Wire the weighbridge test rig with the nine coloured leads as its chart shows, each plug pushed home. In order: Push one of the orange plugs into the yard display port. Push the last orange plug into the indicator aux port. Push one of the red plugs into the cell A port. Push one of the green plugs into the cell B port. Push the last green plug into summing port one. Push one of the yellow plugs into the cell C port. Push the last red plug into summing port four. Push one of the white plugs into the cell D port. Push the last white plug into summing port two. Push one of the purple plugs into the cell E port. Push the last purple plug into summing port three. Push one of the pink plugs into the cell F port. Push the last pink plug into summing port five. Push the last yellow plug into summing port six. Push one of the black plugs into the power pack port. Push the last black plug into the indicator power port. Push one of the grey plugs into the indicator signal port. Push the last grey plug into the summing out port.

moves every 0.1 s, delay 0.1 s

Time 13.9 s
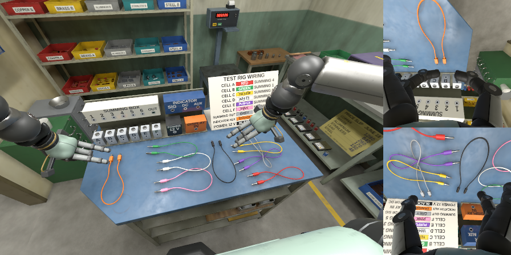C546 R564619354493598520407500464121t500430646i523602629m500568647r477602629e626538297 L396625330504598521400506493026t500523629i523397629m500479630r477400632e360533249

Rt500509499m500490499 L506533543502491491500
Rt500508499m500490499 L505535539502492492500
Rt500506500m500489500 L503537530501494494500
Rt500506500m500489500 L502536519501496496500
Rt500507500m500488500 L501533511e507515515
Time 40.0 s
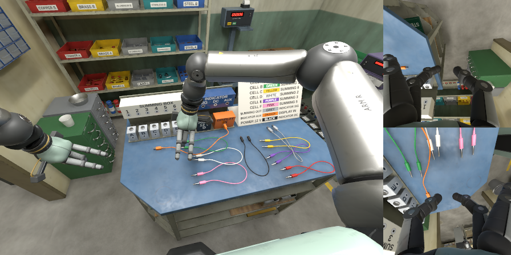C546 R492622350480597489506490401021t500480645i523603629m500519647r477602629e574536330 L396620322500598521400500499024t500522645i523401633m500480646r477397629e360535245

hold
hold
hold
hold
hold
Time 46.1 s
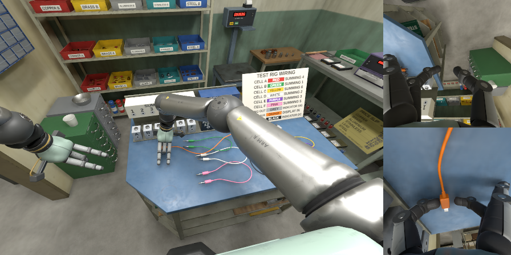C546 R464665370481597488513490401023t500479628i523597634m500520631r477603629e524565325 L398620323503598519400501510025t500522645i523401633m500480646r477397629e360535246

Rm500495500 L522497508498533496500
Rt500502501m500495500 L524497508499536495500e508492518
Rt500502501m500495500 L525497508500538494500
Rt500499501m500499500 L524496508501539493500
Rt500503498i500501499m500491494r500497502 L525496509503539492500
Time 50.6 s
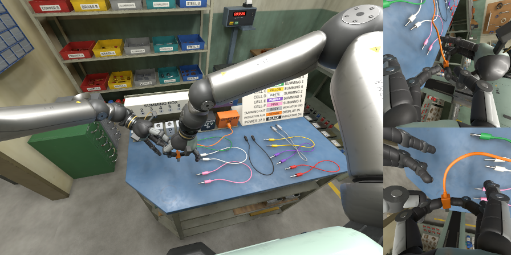C546 R487627335474596506594524523011t500483628i523578645m500512630r477577645e571521325 L477620341584542466532410469026t500523645i523401633m500479646r477397629e390549293

L516509492498499503500
L514507493499499503500
L511505494
L506502496
hold
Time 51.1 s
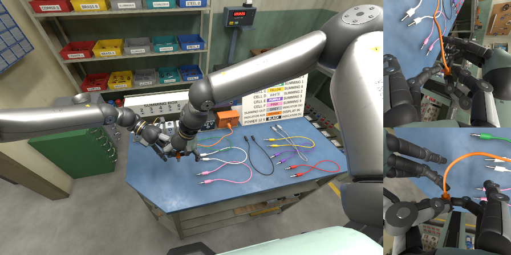C546 R487627335474596506594524524011t500483628i523578645m500512630r477577645e571521325 L485625338582545465537411472026t500523645i523401633m500479646r477397629e392550295

hold
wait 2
L499499498
L497499496
hold
hold
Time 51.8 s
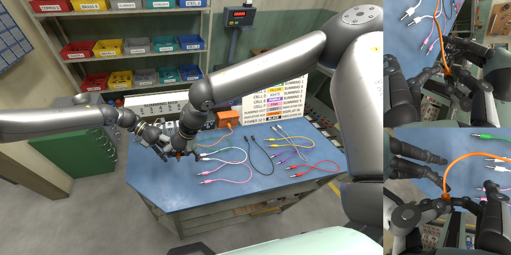C546 R487627335474596506594524524011t500483628i523578645m500512630r477577645e571521325 L484625337583545466537411472026t500523645i523401633m500479646r477397629e392550294

hold
Lt500499500m500501500
Lt500496500m500504500
hold
Lt500496500m500504500
Lt500496500m500504500
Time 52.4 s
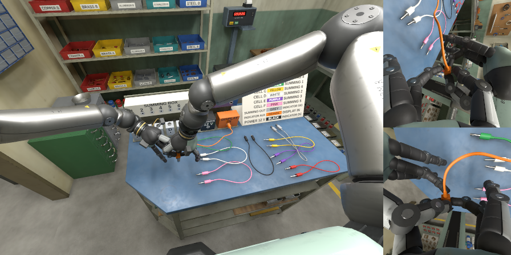C546 R487627335474596506594524524011t500483628i523578645m500512630r477577645e571521325 L484625337583545466537411472020t500520645i523401633m500482646r477397629e391550294

Lt500496500m500504500
Lt500496500m500504500
Lt500496500m500504500
Lt500501500m500504500
Lt500495498i500496497m500507497r500501501
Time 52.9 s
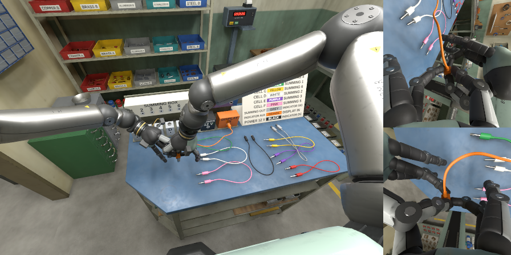C546 R487627335474596506594524524011t500483628i523578645m500512630r477577645e571521326 L484625337583545466537411472012t500516645i523401633m500487647r477397629e392550294

Lt500485493i500499499m500522488r500504503
Lt500474487i500502502m500535478r500506505
Lt500472485i500506505m500537475r500506505
Li500506505r500506505
Li500506505m500537475r500506505
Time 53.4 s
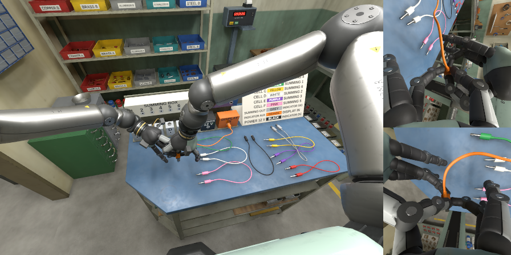C546 R487627335474596506594524524011t500483628i523578645m500512630r477577645e571521326 L484625337583545466537411472007t500514644i523403634m500489645r477403634e392550294

Li500506504r500507505
Li500505503r500507505
Rt500506497m500492496
Rt500502499m500497499 Li500505503r500504502
Rt500499500m500500501 Li500506504r500501501
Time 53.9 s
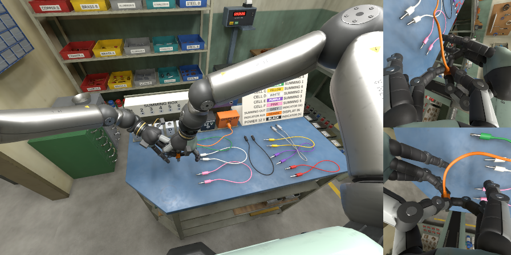C546 R487627335474596506594524524011t500483628i523578645m500512630r477577645e571521326 L484625337582545466537411472007t500514644i523411640m500489645r477412640e392550294

Rm500501500 Li500506504r500501501
Rt500499500 Li500504502r500503501
Rm500501499 Li500501500r500500499
Rt500497499i500502499m500503499r500502499
Rt500494500i500509495m500508500r500510495 Li500501500r500495497
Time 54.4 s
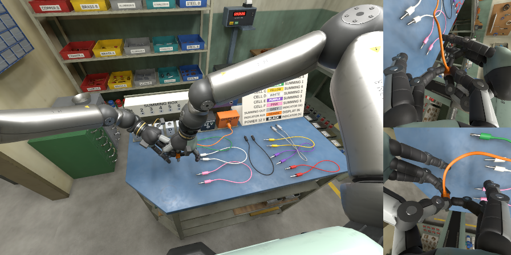C546 R487627335474596506594524524015t500481628i523578645m500514631r477577645e571521325 L484625337582545466537411472007t500514644i523417643m500489645r477417644e392550294

Rt500493501i500514492m500507500r500514493 Li500503501
Rt500497501i500515491m500504500r500518490
Rt500500501i500513491r500515490 Li500504502
Rt500502500i500511491r500511492
R501499498i500508493
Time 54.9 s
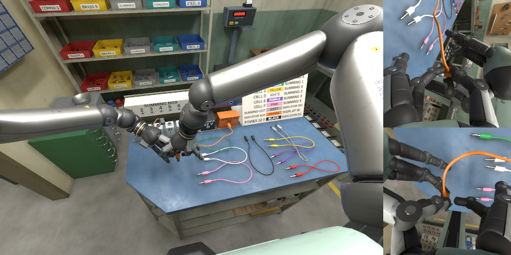C546 R487627335474596506594524524026t500476629i523595635m500520630r477598633e571521325 L484625337583545466537411472007t500514644i523421645m500489645r477412641e391550294

R504496492i500506495
R507491486i500503498r500504497 L500499499
R511487479 L496497501499499501500
R514485474500501500500 L491494503496497504500
R519482472499505500500 L491494504492493509500
